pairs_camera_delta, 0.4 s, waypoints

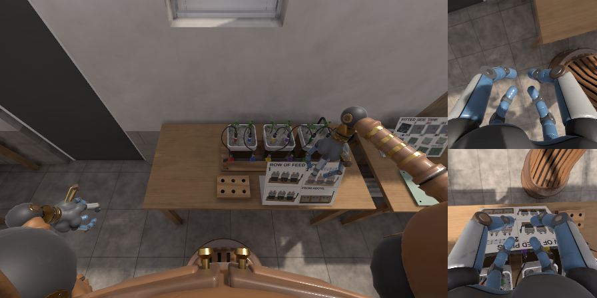R 440 97 867, -14 76 63, -70 -53 48, 55, tips 0 -37 179, 37 0 179, 0 38 179, -37 0 179. L -618 302 863, 7 31 95, 86 -50 10, 41, tips 0 30 179, 30 0 179, 0 -30 179, -30 0 179. Base. Head 0 57. Camera 1116, 0 -54 -84

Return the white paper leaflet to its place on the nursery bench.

done
